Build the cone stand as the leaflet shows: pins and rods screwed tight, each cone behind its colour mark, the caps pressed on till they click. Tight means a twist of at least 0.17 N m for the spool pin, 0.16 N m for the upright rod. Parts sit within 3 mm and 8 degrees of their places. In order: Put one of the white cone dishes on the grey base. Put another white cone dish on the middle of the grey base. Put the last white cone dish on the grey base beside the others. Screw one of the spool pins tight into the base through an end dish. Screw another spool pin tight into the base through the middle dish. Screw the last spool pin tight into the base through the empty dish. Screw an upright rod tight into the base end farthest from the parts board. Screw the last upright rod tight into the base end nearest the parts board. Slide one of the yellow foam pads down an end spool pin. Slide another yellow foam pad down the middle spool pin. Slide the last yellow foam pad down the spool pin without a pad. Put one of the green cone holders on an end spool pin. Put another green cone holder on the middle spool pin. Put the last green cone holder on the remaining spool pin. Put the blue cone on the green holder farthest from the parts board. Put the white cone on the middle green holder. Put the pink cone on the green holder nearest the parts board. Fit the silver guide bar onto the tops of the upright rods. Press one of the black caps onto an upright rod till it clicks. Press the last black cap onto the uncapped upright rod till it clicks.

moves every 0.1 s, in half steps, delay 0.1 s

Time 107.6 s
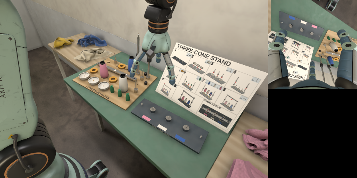C542 R519579368500600500433500575142t500418647i571541647m429541647e453495316

hold
B502502503
B508508511
B516516522
B522523531
B527529538
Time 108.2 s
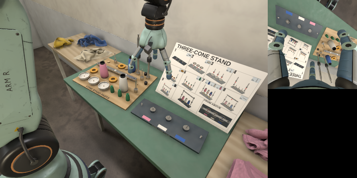C542 R517579377500600500430500572142t500418647i571541647m429541647e452495321

B531533543
B532533545
B530532543
B526528538
B521523531
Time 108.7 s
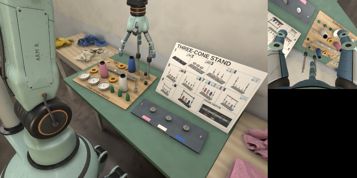C542 R504579413500600499420501560142t500418647i571541647m429541647e450495346

B516516522
B508508511
hold
hold
hold
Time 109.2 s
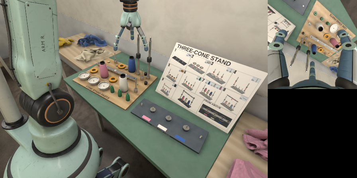C542 R498579424500600500416500555142t500418647i571541647m429541647e447495356

hold
hold
hold
R498500500t500501500i499500500m501500500
R482500506500506500500t500512500i490494500m510494500
R461504515500514500500
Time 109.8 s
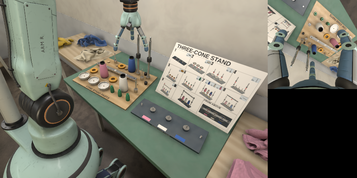C542 R498579424500600500417500556142t500419647i570540647m430540647e447495356

R441518523500522500500t500510499i491495499m509495499
R425536529500528500500t500507499i491495499m509495499
R416546533500532500500t500506500i490495500m510495500
R413548535501532502500t500506500i490494500m510494500
R414548533501532502500t500506500i489494500m511494500
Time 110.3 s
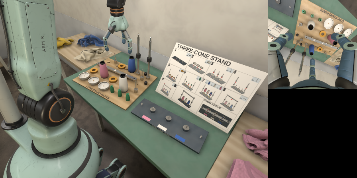C542 R479587431501600499432501574109t500435646i553531647m447531647e445495357

R416548533500532500500t500507500i491494500m509494500
R413550535500532500500t500508500i496497500m504497500
R413550535501532502500t500508500i497498500m503498500
R414550533501534502500t500508500
R414550533501534502500t500504500i488493499m512493499
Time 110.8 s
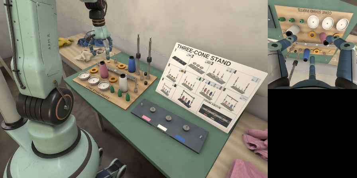C542 R456600441501600499458501591086t500447646i543525647m457525647e444497366

R414550533501532502500i499500500m501500500
R413550535501532502500t500502500
R413550535502532500500
R416552533502532500500
R423558531501528502500
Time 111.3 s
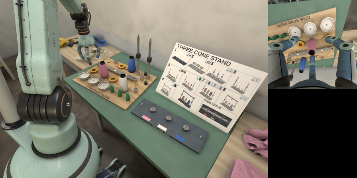C542 R434613449501600499484501599080t500451646i541524647m459524647e440501376

R434568527501524502500
R454576520500518502500
R468582515500512502500
R484574508502506500500
R493558502502504500500
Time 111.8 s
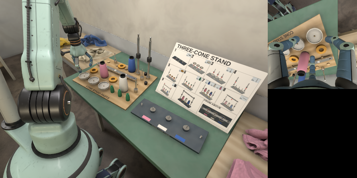C542 R418634455500600499505501600081t500452646i542524647m458524647e433512394

R500532500
R500512500
R500504500
hold
hold
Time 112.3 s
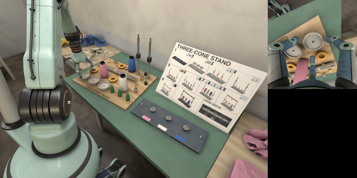C542 R418640455500600500506500600081t500452646i542524647m458524647e433514396

hold
R497514503
R497528505
R497532503
R500528500
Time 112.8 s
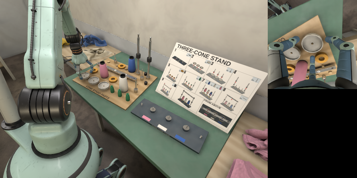C542 R417645456500600500506500600081t500452646i542524647m458524647e432517399

R500516498
R500506500
hold
R500500500
Rt500505500i496497500m504497500
hold
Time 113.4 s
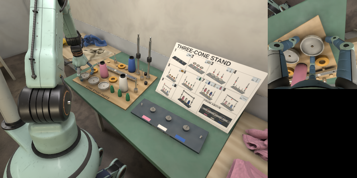C542 R417647456500600500506500600079t500453647i541524647m459524647e432518400

Rt500505500i496497500m504497500
Rt500505500i496498500m504498500
Rt500505500i496498500m504498500
Rt500505500i496498500m504498500
Rt500501500i496498500m501500500
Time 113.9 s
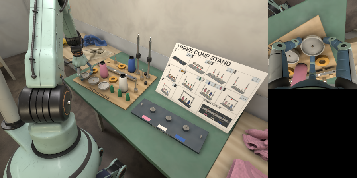C542 R417647456500600500506500600065t500460647i535520647m464521647e432518400

Rt500501500i499500500m501499500
Rt500506498i493496498m508495498
Rt500512497i487492496m514491496
Rt500515497i483490495m518489495
Rt500514497
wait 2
R501478496
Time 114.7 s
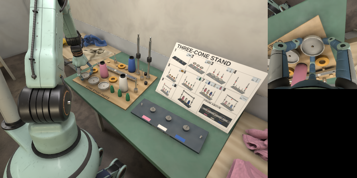C542 R417647456500600500506500600062t500461646i533519646m465520646e432518400

R505456489500498500500
R518456461500496500500
R531466433500496500500
R539480415500494500500
R545490406498492500500
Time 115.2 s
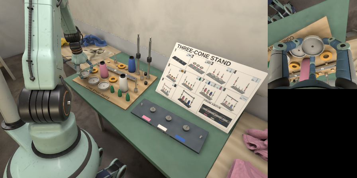C542 R422638445500600501503499600062t500461646i533519646m465520646e436508388

R550496403498492500500
R556496405498492500500
R565496411498492500500
R574496415498492500500
R581496423499492498500
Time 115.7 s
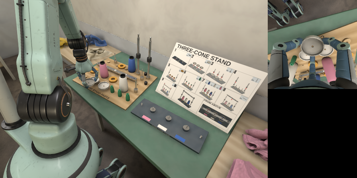C542 R437636420500600500495500600062t500461646i533519646m465520646e442499371

R585496430499492498500
R590494433498492500500
R593494438500494500500
R597494441499494498500
R598494444499492498500
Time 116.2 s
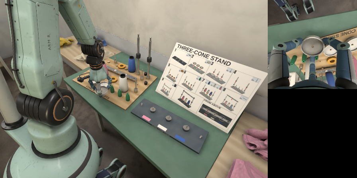C542 R461635401499600501488499599062t500461646i533519646m465520646e447496360

R600494444499492498500m516488495
R600496446499492498500
R601496450499492498500
R604494451499492498500
R604494451499492498500
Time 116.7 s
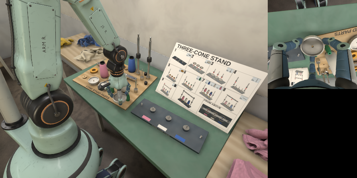C542 R484634388499600501481499598062t500461646i533519646m465520646e451496358

R606494452499492498500
R604494453499492498500
R606494454499494498500
R606494454499494498500
R606494454499492498500
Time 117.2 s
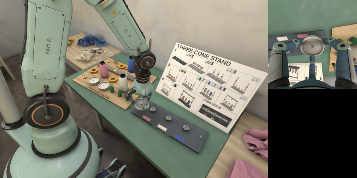C542 R512632375499600501474499597062t500461646i533519646m465520646e462499358

R604494453499492498500
R604496453498492500500
R606496454498492500500
R604500455499492498500
R597510456499494498500
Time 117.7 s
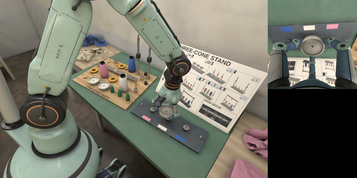C542 R542630361499600500466499594062t500461646i533519646m465520646e482508355

R590520458499494498500
R567534471500494498500
R537540484
R516528494
R504512499
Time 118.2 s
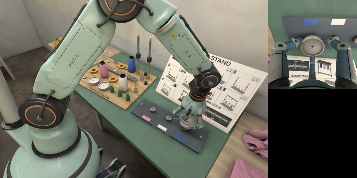C542 R559637353499600500462499593062t500461646i533519646m465520646e494516352

hold
hold
hold
R497500497498500500500
R494498492499500498500
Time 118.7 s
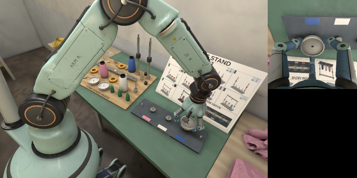C542 R560639352500600500462500593062t500461646i533519646m465520646e495517352

R495500495499500498500
R499502498
R500504500
hold
R500502500
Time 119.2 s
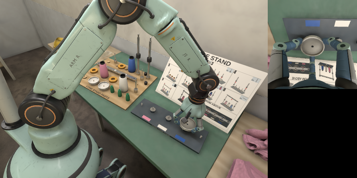C542 R559639351501600499462501593062t500461646i533519646m465520646e494517352

hold
hold
Ri486490496m517489495
hold
R500504500
R500508500
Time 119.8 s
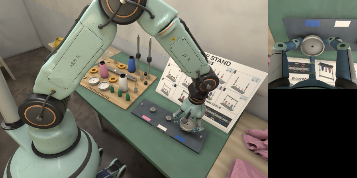C542 R559639351501600499462501593062t500461646i533519646m465520646e494517352

R500512500
R500512498
R500512498
R500512500
R500512502
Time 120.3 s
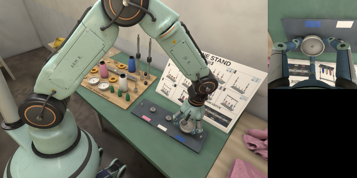C542 R559642351501600499462501593062t500461646i533519646m465520646e496518352

R500510500
R500510500
R500510500
R500508500
hold
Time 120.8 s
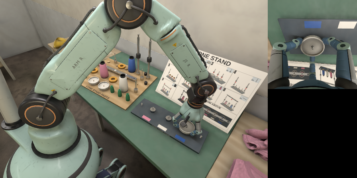C542 R559645351501600499462501593062t500461646i534519646m465520646e497520352

hold
R500504500t500508498i491495498m509493498
R500500500t500501500i499499500m501499500
Rt500498500i502501500m498501500
R500496500t500496500i503502500m497502500
R498478501t500492500i507504500m493504500
R491460504t500492500i507504500m493504500
R459458523500506500500t500495500i505503500m496502500
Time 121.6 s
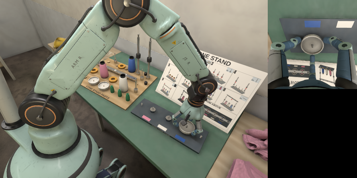C542 R558640352501600499462501593078t500453647i540523646m459524646e494517352

R428468542500510500500
R411478552500512502500
R407486553501512502500
R407490553501512502500
R409490554501512502500
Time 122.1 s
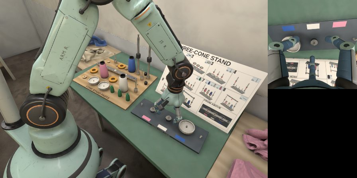C542 R538634364501600499472501596081t500451647i542524646m458524646e481508356

R407490553501512502500
R404490555501512502500
R407488553500512502500
R407488553500512502500
R406490555501512502500
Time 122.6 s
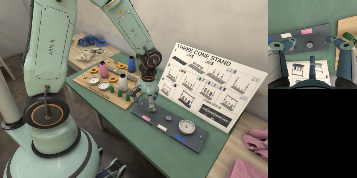C542 R510631380501600499484501599081t500451647i542524646m458524646e461499359

R406490555501512502500
R406490555501512502500
R409488554501512502500
R407488553501512502500
R407490553501512502500
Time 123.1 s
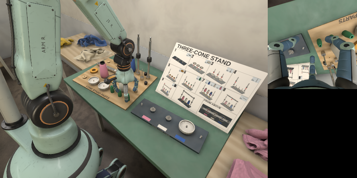C542 R485628394501600499495501600081t500451647i542524646m458524646e448495357

R408492558501512502500
R409494560501512502500
R413498563501512502500
R416504568501512502500
R422512574501512502500
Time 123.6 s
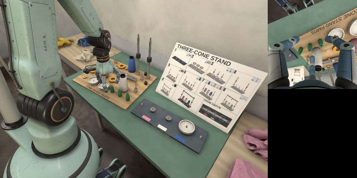C542 R461627411502600499507500600081t500451647i542524646m458524646e445495360

R425518579501512504500
R431524582501512504500
R437528583501512502500
R440532584502512500500
R443534581504510501500
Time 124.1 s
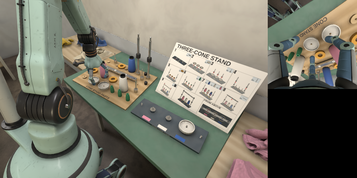C542 R444633430501600499517501599081t500451647i542524646m458524646e444501374

R456532563503508503500
R470528546501506502500
R486518525
R496510509
hold
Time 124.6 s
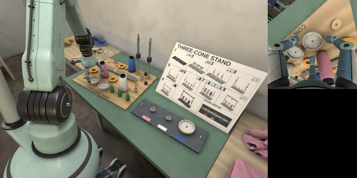C542 R436640443500600500523500597081t500451647i542524646m458524646e441508388

R500504500
hold
hold
hold
R500514500
R498530500
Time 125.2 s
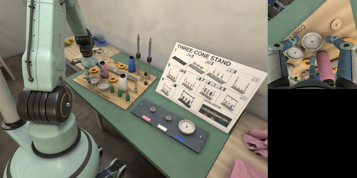C542 R436640443500600500522500597081t500451647i542524646m458524646e441509389

R498534500
R500526500
R500514500
R500504500
hold
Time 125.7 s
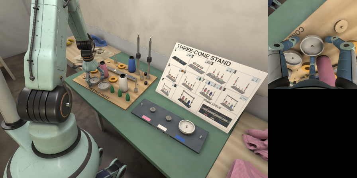C542 R436647442500600500522500597081t500451647i542524646m458524646e441512393

hold
Rt500505500i495498500m504498500
hold
Rt500505500m504498500
Rt500505500i496498500m504498500
Rt500505500i496497500m504498500
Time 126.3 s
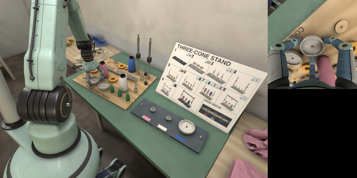C542 R436647442500600500522500597072t500456647i538522646m461522646e441512393

Rt500505500m504497500
Rt500505500i496498500m504497500
Rt500502500i498499500m502498500
Rt500507498i491495498m509495498
Rt500512497i485491496m516491496
Rt500514496i483490495m518490495
hold
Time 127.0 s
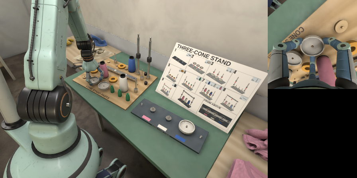C542 R436647442500600500522500597063t500461646i534519646m465520646e441512393

hold
R502480490i483491495
R508460477500498500500
R518454445500492500500
R527458416500488500500
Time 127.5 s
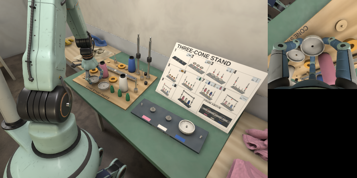C542 R437641439500600500521500598062t500462646i534519646m465521646e441509389

R532464403500488500500
R536468402500488500500
R550474405498486500500
R562482412498484500500
R575488421498484500500
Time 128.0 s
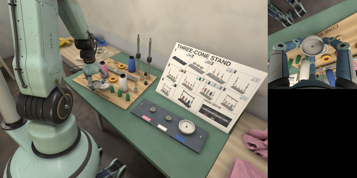C542 R449632411499600501507499600062t500462646i534519646m465521646e444496363

R585492428498486500500
R592496436499486498500
R597500441499486498500
R600502446499486498500
R603504449499486498500
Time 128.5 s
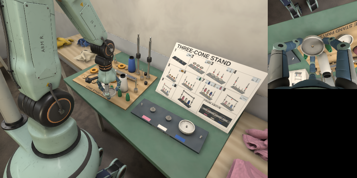C542 R473631394499600501494499600062t500462646i534519646m465521646e446495356

R604504453499484498500t500512497i482492495
R605506456499486498500
R605508458497486497500
R607508458499486498500
R607508458499486498500
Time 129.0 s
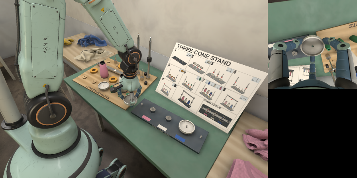C542 R498633383498600501482499598062t500462646i534520646m465521646e455497358

R606508460499486498500
R605508460499486498500
R606508460499488498500
R604510461499488498500
R597512464499488498500
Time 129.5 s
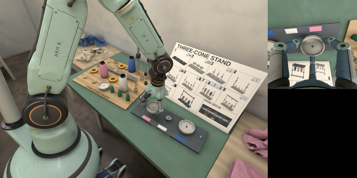C542 R526635372498600501470499595062t500462646i534520646m465521646e472503359

R580516468499490498500
R557520477500492498500
R531516489
hold
hold
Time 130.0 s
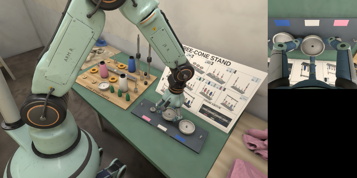C542 R542639366499600501463499593062t500462646i534520646m465521646e485511358

R500500500
hold
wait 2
R499504498498500500500
R499508496
R499512498
